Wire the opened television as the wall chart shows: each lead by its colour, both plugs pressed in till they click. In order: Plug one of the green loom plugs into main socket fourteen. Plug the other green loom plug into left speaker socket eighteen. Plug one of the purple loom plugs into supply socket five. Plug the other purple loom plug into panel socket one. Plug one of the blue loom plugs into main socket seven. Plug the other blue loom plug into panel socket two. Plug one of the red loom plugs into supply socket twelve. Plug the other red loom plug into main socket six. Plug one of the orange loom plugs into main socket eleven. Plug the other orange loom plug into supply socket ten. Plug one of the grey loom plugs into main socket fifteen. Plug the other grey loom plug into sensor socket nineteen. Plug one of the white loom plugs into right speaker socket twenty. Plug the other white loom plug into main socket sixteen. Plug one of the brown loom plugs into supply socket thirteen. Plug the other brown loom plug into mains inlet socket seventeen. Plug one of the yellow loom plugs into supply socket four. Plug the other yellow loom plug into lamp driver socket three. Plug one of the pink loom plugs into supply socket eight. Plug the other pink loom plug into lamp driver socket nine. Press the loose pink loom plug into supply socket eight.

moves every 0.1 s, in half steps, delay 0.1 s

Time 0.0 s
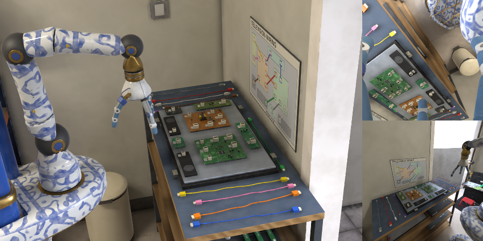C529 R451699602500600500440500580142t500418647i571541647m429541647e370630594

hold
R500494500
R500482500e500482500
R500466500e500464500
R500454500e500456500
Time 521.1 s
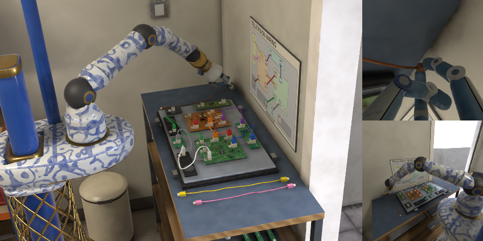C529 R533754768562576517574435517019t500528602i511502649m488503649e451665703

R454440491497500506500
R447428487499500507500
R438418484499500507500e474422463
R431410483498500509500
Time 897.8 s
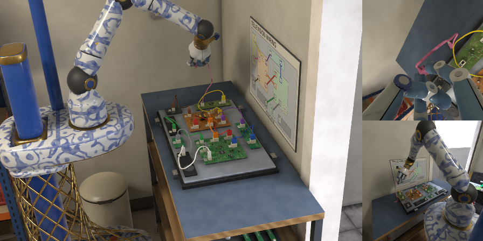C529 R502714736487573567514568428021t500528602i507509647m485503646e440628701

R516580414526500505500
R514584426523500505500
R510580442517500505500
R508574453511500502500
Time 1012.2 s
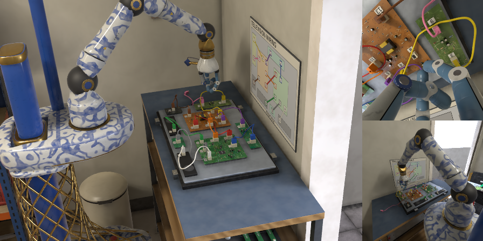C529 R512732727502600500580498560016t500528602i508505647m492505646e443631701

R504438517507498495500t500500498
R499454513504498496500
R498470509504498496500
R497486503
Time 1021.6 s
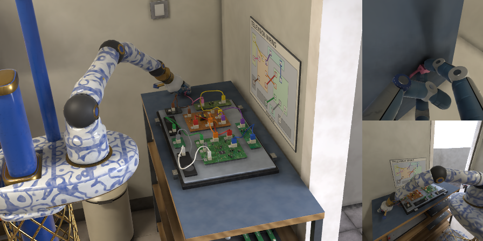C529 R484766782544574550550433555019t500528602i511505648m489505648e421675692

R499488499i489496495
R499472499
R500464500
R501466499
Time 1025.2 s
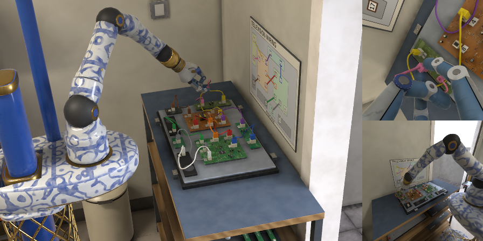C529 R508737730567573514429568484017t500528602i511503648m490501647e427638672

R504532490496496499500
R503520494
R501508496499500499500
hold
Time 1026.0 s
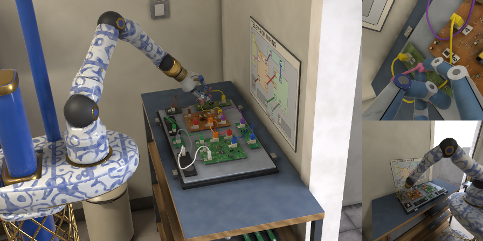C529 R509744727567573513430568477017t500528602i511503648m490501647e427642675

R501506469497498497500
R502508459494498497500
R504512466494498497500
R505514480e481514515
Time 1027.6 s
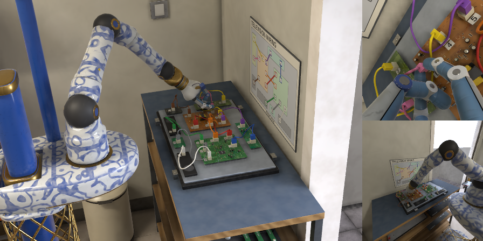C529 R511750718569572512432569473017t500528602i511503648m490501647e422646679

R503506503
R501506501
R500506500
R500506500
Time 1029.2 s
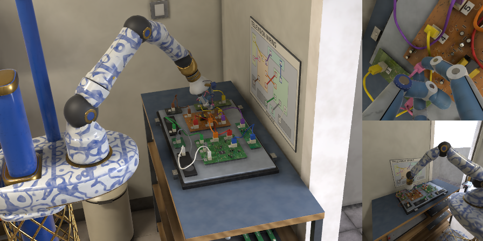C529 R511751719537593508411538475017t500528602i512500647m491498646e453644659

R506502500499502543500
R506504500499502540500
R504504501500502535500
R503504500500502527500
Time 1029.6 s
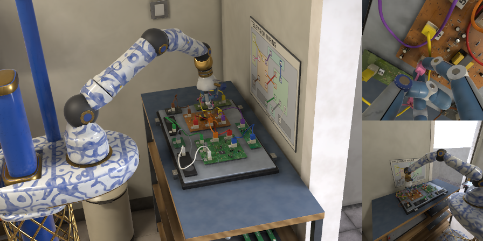C529 R512751719508600506403509476017t500528602i512501648m491498646e466655654

R501504499501500517500
R500504500500500503500
R497504500500500492500
hold
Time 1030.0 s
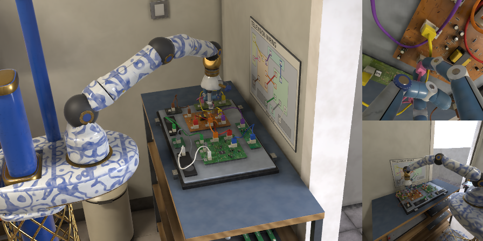C529 R512751719496600506403497477017t500528602i512501648m491498646e469661654

hold
hold
R499502501499496499500
R499502501496494496500
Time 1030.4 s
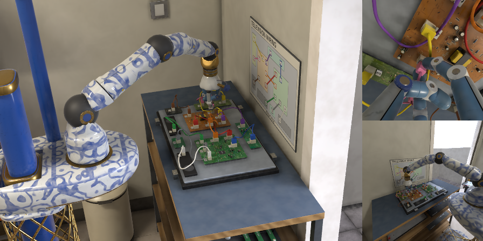C529 R512751719499600506403501477017t500528602i512501648m491498646e468659654

R499502501494490495500
R497502503494488495500
R496502502493490493500
R497504500494494495500
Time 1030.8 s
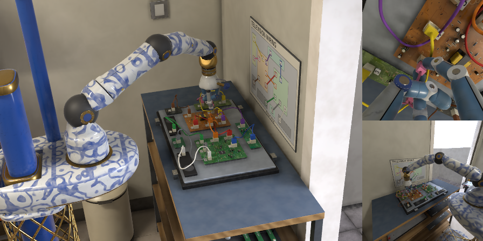C529 R512751719503600502405503470017t500528602i512502648m491498646e467659655

hold
R500504500500502500500
hold
hold
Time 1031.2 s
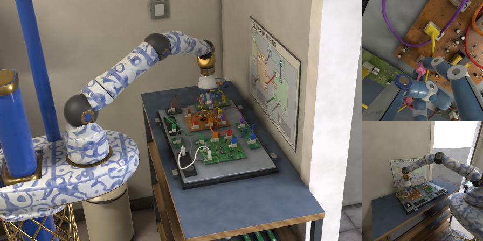C529 R512751719505600500405505468017t500528602i512502648m491498646e466659657

hold
R500502500500496500500
R497502500500492497500
R497502500500490497500
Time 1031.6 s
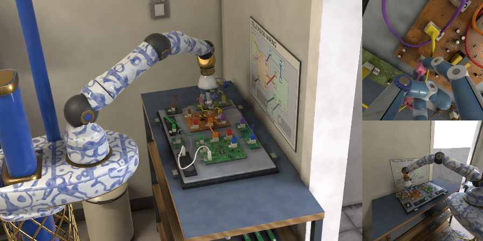C529 R512751719505600500406505467017t500528602i512502648m491498646e466659657

R499502499500494503500
R501502499500498508500
R500504500500502506500
R500506500501504499500
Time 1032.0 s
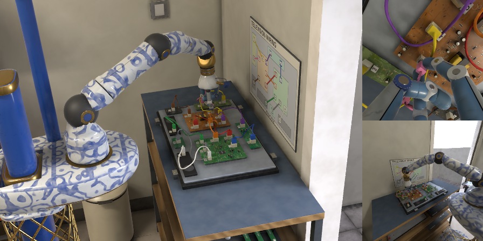C529 R512751719504600501407504463017t500528602i512502648m491498646e466659656

hold
hold
Rt500496506
Rt500489518
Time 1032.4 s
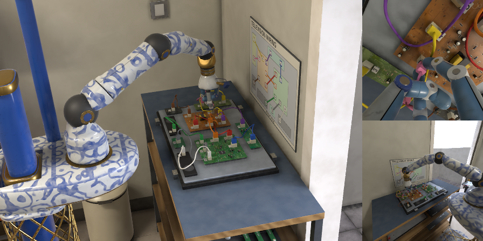C529 R512751719505600501406505465017t500528602i512502648m491498646e466659656

hold
Rt500493513
Rt500497506
Rt500498504
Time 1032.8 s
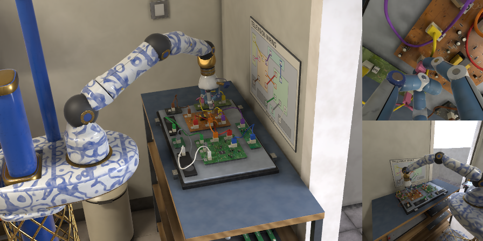C529 R512751719505600501406505465010t500518620i512502648m491497646e466659656

Rt500498504
hold
hold
hold
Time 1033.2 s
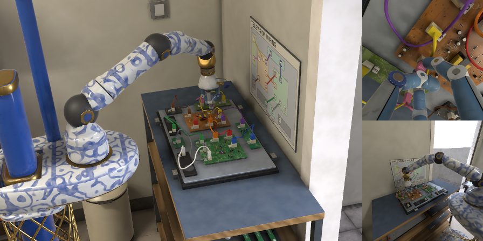C529 R512751719505600501406505465010t500517623i512502648m491497646e466659656

R497508500500498494500
R496508499501494490500
R496510499500498492500
R497512500498504493500
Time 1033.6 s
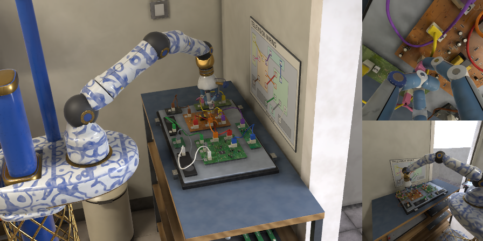C529 R512751719510599502408510463010t500517623i512501648m491497646e465656656

R497512500
R497514500497500500500
R499516501494492500500
R499516501493488502500
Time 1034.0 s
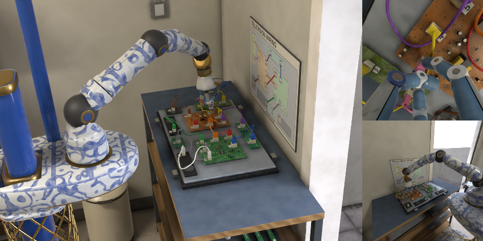C529 R512752719512599500408512464009t500517623i512501648m492497645e464656657

R500514500496492502500
R501516499
R500516497506506503500
R500516497511512502500
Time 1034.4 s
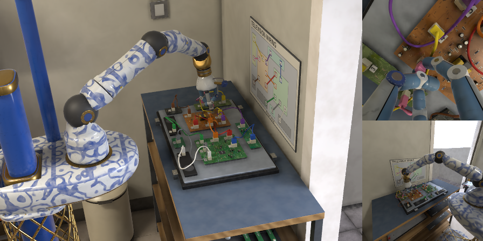C529 R511752719513599498409511459009t500517623i512501648m492496645e464657658

R500514497t500500497
R501516499499500501500t500496500
R500516500493494502500t500492502
R500516500490492499500t500497499
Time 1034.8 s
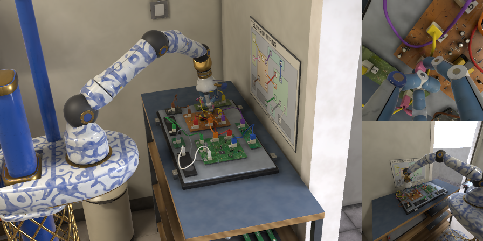C529 R511753719512599502408512464010t500517621i512502648m493496645e465656656

R500518500494496500500t500501498
R501518499501502501500t500504494
R503518497t500503499
Rt500501501
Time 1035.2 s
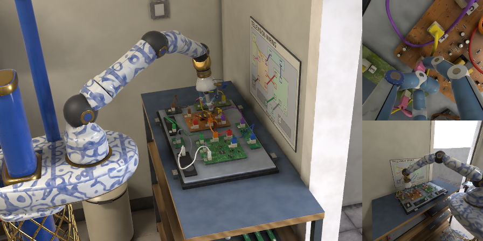C529 R511753720513599501409512461010t500517617i513501648m493496644e464656657

R501514499t500500503
R503512497t500499503
Rt500499503
R501512499
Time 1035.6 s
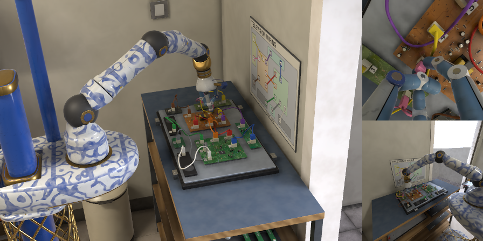C529 R511753720512599501408512461010t500518619i513502648m493496644e464656657

Rt500500503
hold
Rm509503498
R501514499499496501500t500500499
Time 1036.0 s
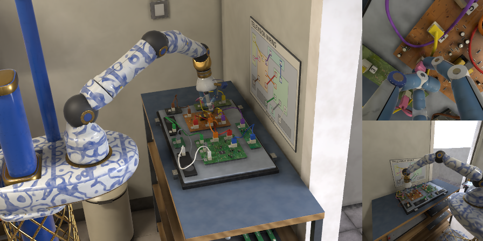C529 R511753720512599501408512461010t500518622i513502648m493496644e464656657

R501516499497494500500t500496500
R501518499499500501500t500492503
R503518497503504503500t500497499
R503520497501502501500t500500497
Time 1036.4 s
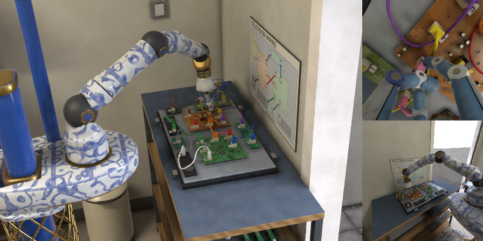C529 R511753720512599501409512460008t500515621i513501648m493495644e464657657

R501520499497496500500t500502495
R501520499t500502497
R503520497497500503500t500501501
R503520497499502501500t500501503m508504499
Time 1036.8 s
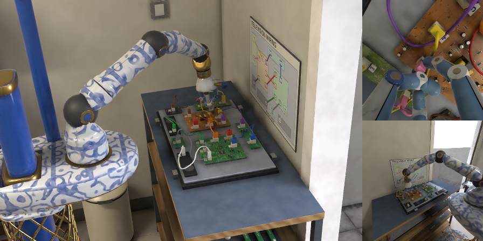C529 R511753720512599501410512459010t500517616i513501648m493495643e464656657

Rt500500504
Rt500500503
Rt500500503
Rt500500503
R503516497t500499503
R503512497
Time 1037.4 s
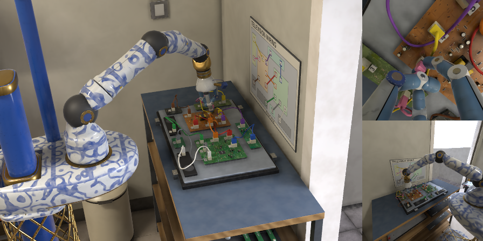C529 R511753720513599501409512460010t500518621i513502648m493495643e464656657

R503510497t500499497
R501506499t500495501
Rt500493502
Rt500499498m509503497
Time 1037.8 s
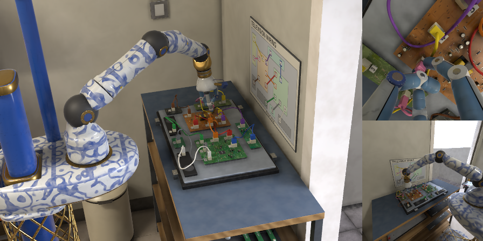C529 R511753719512599501409512460009t500516620i513502648m493496644e464656657

Rt500502498
Rt500503499m510503497
hold
Rt500500502i508505500m491505501
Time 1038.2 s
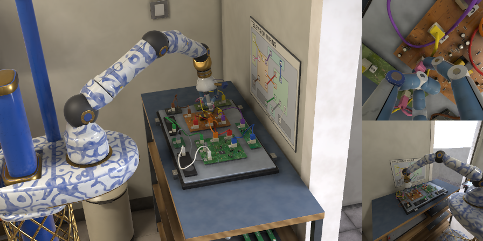C529 R511753719512599501409512460010t500517618i513502648m493496644e464656657

Rt500500502m492505500
Rt500500502i508505499
Rt500500502i509505499m492505499
Rt500499500i505504500m490507501
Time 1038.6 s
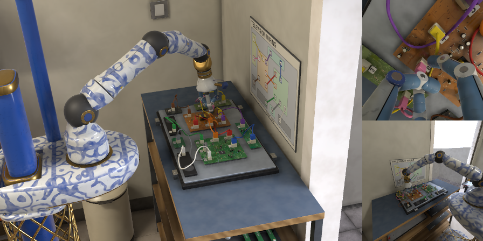C529 R511753719512599501409511460020t500518620i520507647m485500644e464657657

Rt500499501i503502501m491506502
Rt500499502m494505503
Rt500500503i499501500m499505502
Rt500500503i499502499m501505501
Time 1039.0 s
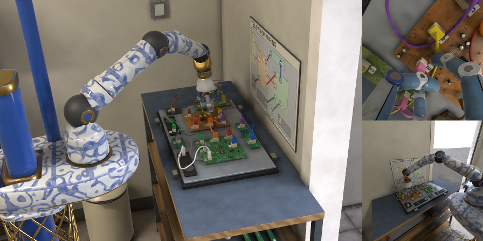C529 R511753719512599500409511460027t500517621i522509648m477506646e465657657

Rt500499503i499503499m501504500
Rt500499503m501503500
Rm500502500
Rt500499497
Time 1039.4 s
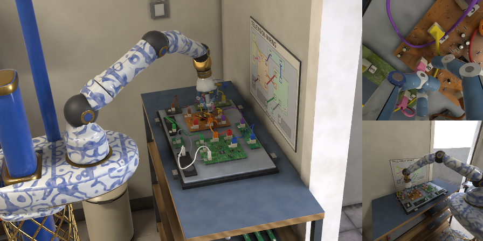C529 R511753719512599501409511460028t500517623i521511647m479511646e464656657

R501506499497500500500t500495500
R501508499497502497500t500492503
R500508500497504494500t500491503
R500510500t500493501
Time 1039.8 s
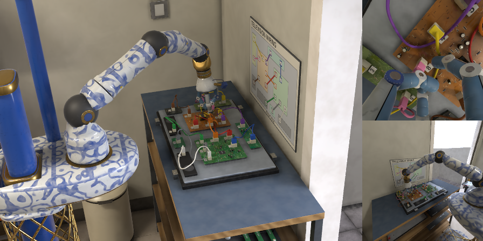C529 R511753719514599499409512460026t500514621i521512647m479512646e464657657

Rt500497498
R501510499497496500500t500503494
R501510499497494500500t500507493
R501508499497496500500t500511493
